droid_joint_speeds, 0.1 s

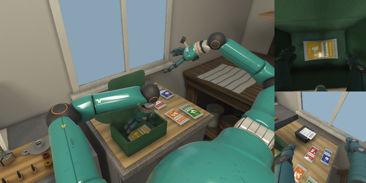R joints 33 97 25 110 97 -63 83, 539 -353 1167, 77 33 -55, 54 -80 27, 126, tips 0 -75 146, 12 74 147, -12 74 147. L joints 120 28 -74 105 -100 93 9, 431 -86 947, 32 -1 -95, -8 -100 -2, 126, tips 0 73 145, 12 -71 147, -12 -71 147. Torso joints 410. Base. Camera -66 238 1504, 72 -46 -53, -55 -83 -3

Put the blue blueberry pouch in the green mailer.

[0.45, 0.23, -1.18, -0.40, 0.35, 0.42, -0.85, 0.00, 0.000, 0.000, 0.000, 0.000, 0.000, 0.000, 0.000, 0.000, 0.000, 0.18, 0.42, 0.29, 0.47, 0.19, 0.03, -0.75, 0.00, 0.000, 0.000, 0.000, 0.000, 0.000, 0.000, 0.000, 0.000, 0.000, 0.000, 0.000, 0.000, 0.00]
